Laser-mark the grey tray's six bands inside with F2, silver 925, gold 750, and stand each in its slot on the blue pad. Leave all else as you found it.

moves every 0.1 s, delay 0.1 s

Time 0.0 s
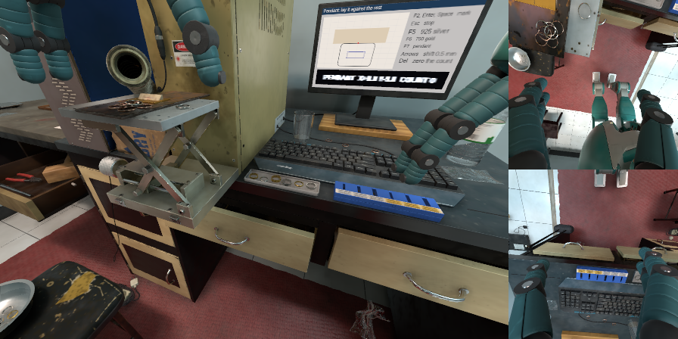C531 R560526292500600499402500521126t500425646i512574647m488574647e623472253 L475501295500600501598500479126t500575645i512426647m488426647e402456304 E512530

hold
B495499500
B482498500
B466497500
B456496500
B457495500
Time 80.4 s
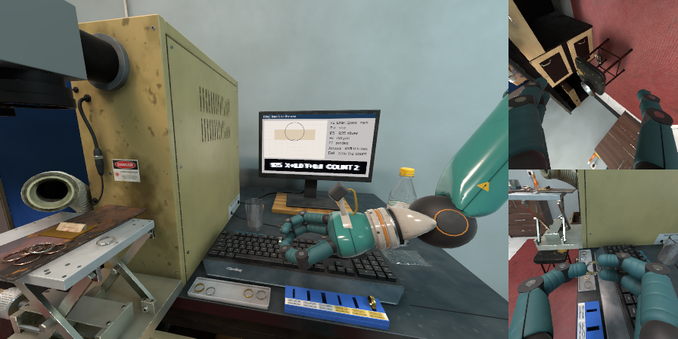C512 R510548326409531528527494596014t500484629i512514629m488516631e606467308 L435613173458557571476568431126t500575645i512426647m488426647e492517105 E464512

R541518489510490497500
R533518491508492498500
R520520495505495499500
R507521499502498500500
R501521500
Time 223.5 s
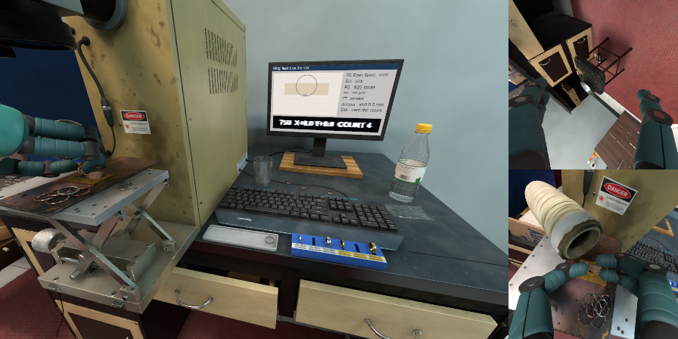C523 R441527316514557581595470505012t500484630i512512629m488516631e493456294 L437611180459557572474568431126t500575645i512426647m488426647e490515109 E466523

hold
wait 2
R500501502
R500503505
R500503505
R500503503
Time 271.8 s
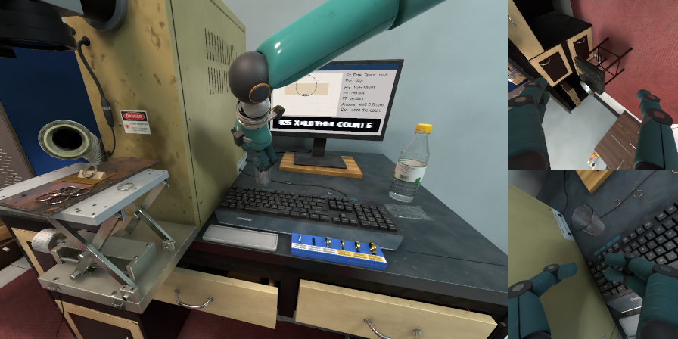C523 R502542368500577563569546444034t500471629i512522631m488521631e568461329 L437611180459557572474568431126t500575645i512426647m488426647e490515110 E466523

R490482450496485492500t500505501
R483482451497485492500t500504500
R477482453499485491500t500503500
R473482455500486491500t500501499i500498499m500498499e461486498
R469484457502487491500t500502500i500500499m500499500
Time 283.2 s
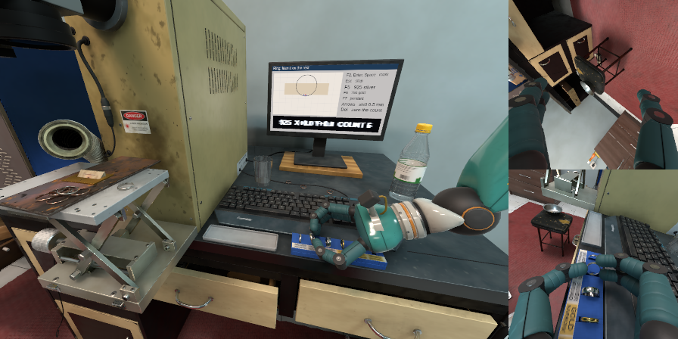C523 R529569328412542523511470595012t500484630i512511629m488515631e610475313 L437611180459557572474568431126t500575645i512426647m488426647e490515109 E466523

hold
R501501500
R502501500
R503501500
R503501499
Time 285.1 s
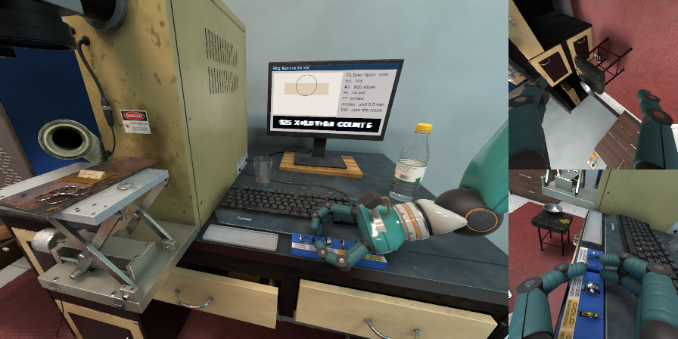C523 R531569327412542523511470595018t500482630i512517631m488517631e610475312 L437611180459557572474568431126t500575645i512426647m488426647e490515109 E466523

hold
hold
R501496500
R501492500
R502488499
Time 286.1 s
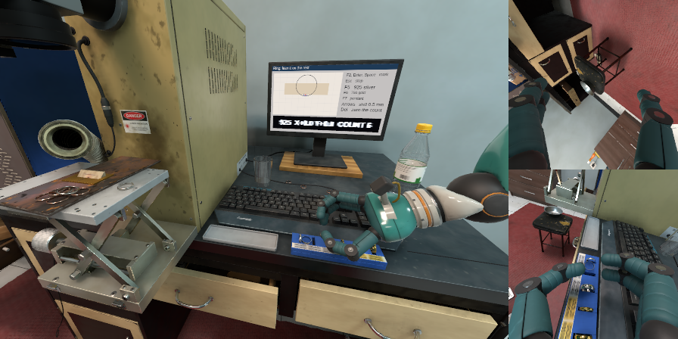C523 R533562327413542524511470595021t500481630i512518631m488518631e614468309 L437611180459557572474568431126t500575645i512426647m488426647e490515109 E466523

hold
R500500500
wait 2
R501497506497505500500t500501500i500499500m500499500
R502494512493511501500
R502492516492514502500
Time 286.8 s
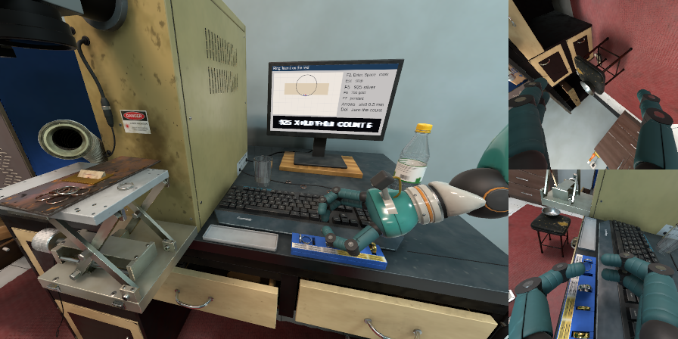C523 R533561329414543527516473595020t500481630i512518631m488518631e614468309 L437611180459557572474568431126t500575645i512426647m488426647e490515109 E466523

R502491518491515502500
R502490519490515502500e500490499
R502490519490516503500
R502491518491516503500
R503491518491515502500
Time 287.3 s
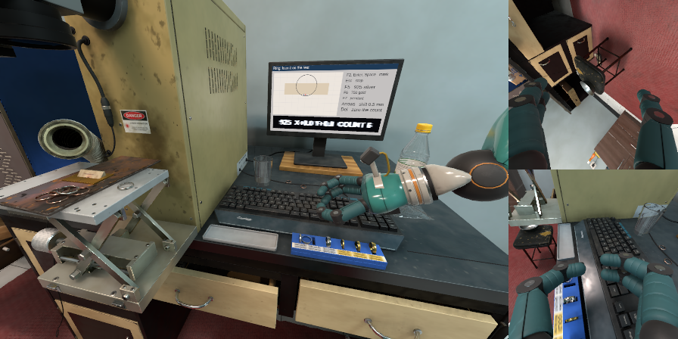C523 R528558336421545541541490590019t500482630i512517631m488517631e609465305 L430613178460557572473568431126t500575645i512426647m488426647e482517107 E466523

R502491518490515502500
R501491518491516503500
R502492517491516503500
R502493516491515502500
R501494516491515502500
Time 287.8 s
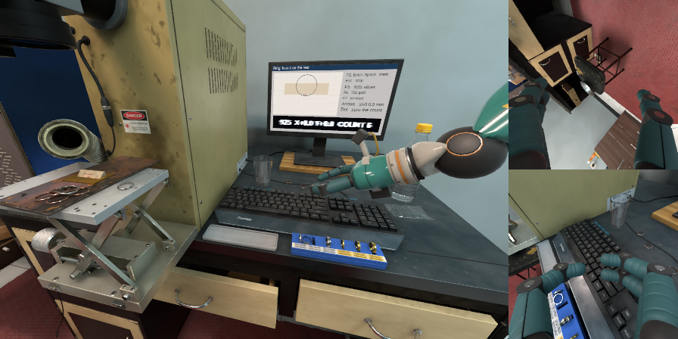C523 R530553347434551555568509572019t500482630i512517631m488517631e609461304 L430613178460557572473568432126t500575645i512426647m488426647e482517107 E466523

R501495516491516503500
R501496514490516503500
R501497513491515502500
R501498512491516502500
R501500511491516502500
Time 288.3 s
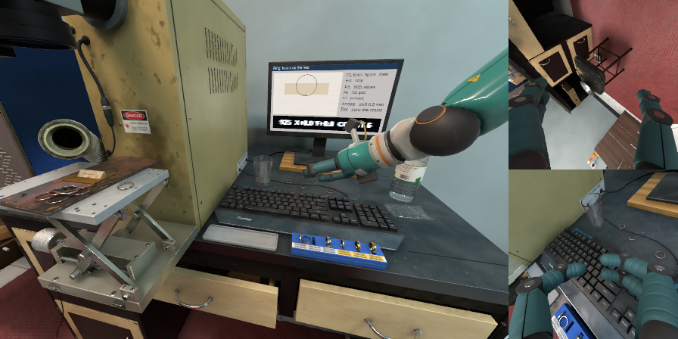C523 R531551355449559563585523547019t500482630i512517631m488517631e608459305 L430613178460557572473568432126t500575645i512426647m488426647e482517107 E466523

R500501509491516502500
R500502507491516502500
R499503505491516502500
R499502503491516502500
R497501499491516502500e487497509
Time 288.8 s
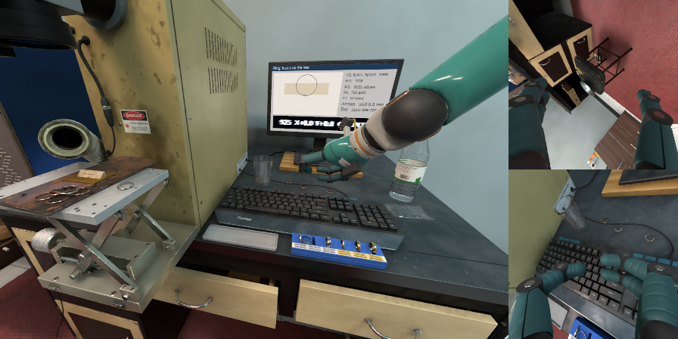C523 R531552359467569565594532514019t500482630i512517631m488517631e603459308 L430613178460557572473568432126t500575645i512426647m488426647e482517107 E466523

R497500496490516502500
R495499493490515502500
R495500489490515503500
R493499487490515503500
R493500485490515502500
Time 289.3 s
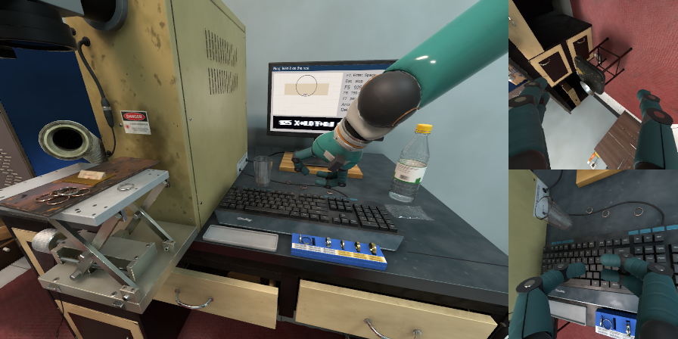C523 R536551358480578559592536484019t500482630i512517631m488517631e604457315 L437612180459557572474568431126t500575645i512426647m488426647e490515109 E466523

R493500484490515502500
R494500485491516502500
R495501487491516502500
R494502487491515502500
R494502487491515501500
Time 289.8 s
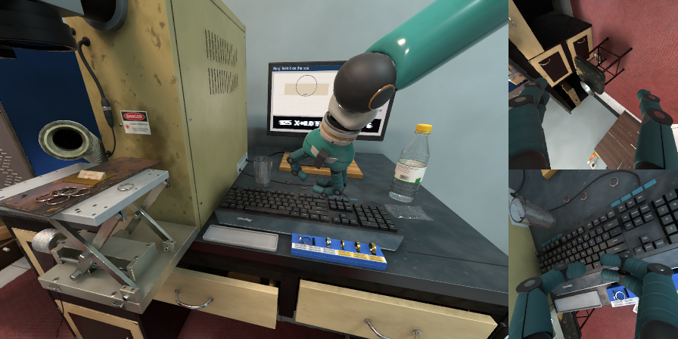C523 R533551350493587548581534451019t500482630i512517631m488517631e598457319 L437611180459557572474568431126t500575645i512426647m488426647e490515109 E466523

R495502487491516501500
R495502488491516501500
R495502488491516501500
R495503488491516501500
R496503489492516501500
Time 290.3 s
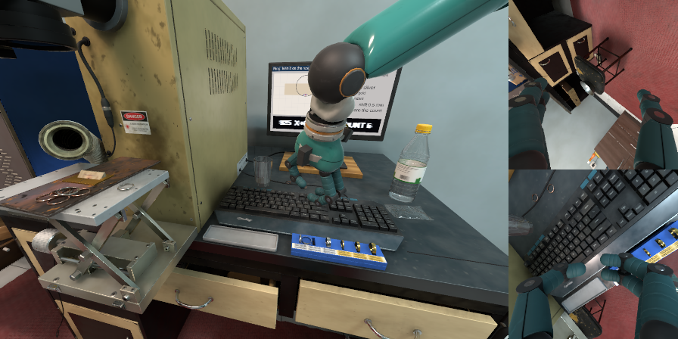C523 R530552342503594533561525425019t500482630i512517631m488517631e592457322 L437611180459557572474568431126t500575645i512426647m488426647e490515109 E466523

R496503489492516501500
R496503489492516502500
R496503489491517502500e493500503
R497503488491517501500
R496503488492516501500
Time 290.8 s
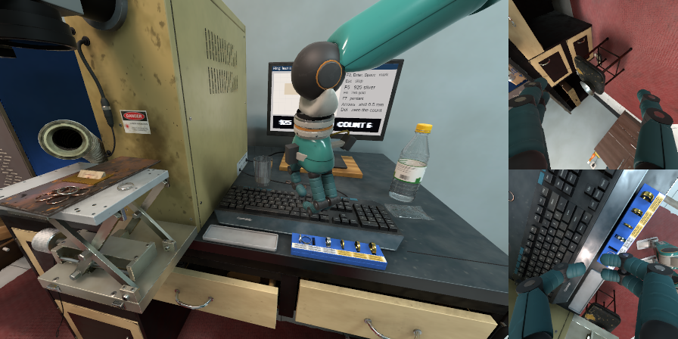C523 R528554335508598516533512406019t500482630i512517631m488517631e588458324 L437611180460557572474568431126t500575645i512426647m488426647e490515109 E466523

R496503489492516502500
R497506489492515502500
R497509490493514501500
R498513494495509501500
R499514498498504501500
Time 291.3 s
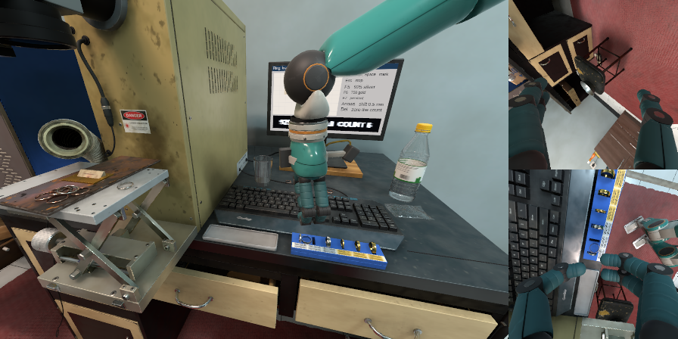C523 R519559326508600497502497400019t500482630i512517631m488517631e579462322 L430613178460557572473568432126t500575645i512426647m488426647e482517107 E466523

R500509499
R500504499500500500500
R500501500
hold
hold
hold
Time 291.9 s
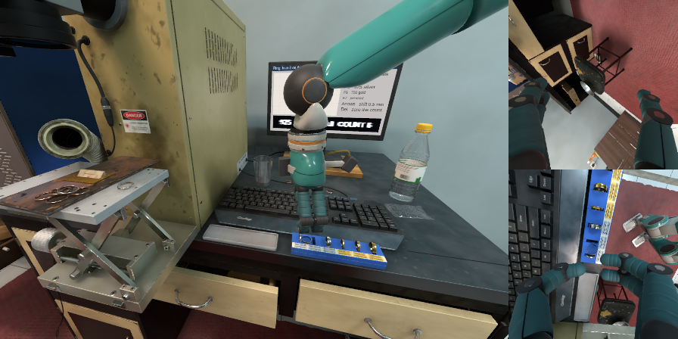C523 R519563325508600496500496400019t500482630i512517631m488517631e578464323 L430613178460557572473568432126t500575645i512426647m488426647e482517107 E466523

hold
R503506500
R506513500
R508518500
R508519500
R506515500
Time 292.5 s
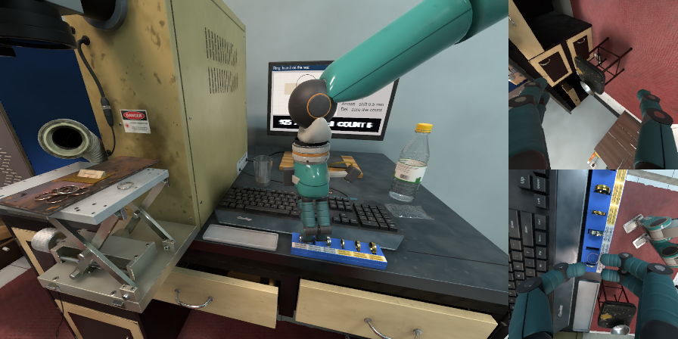C523 R522567325508600496500496400019t500482630i512517631m488517631e579467323 L430613178460557572473568432126t500575645i512426647m488426647e482517107 E466523

R503510500
R501508500
R500507500e495501501
R500504500
hold
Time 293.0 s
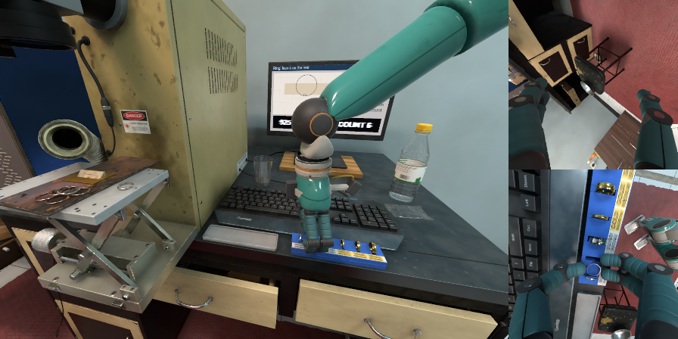C523 R523574325508600496500496400019t500482630i512517631m488517631e578470323 L430613178460557572473568432126t500575645i512426647m488426647e482517107 E466523

hold
hold
Rt500504500i500496500m500495500
Rt500505500i500495500
hold
Rt500500499i500500499m500499499
